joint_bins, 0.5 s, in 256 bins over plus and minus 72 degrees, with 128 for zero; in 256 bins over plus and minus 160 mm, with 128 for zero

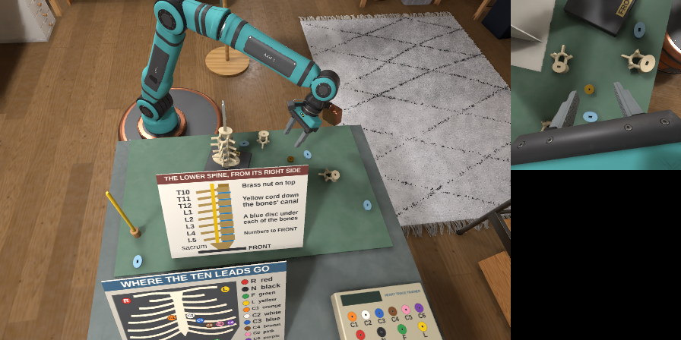R joints -100 20 84 -22 90 -54, 14 745 115, 40 -15 -90, -39 -92 -2, 59. Base. Camera 672 1024 989, -45 -29 -84, -60 80 4

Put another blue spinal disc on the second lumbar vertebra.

127 140 116 135 136 146 137 128 128 128
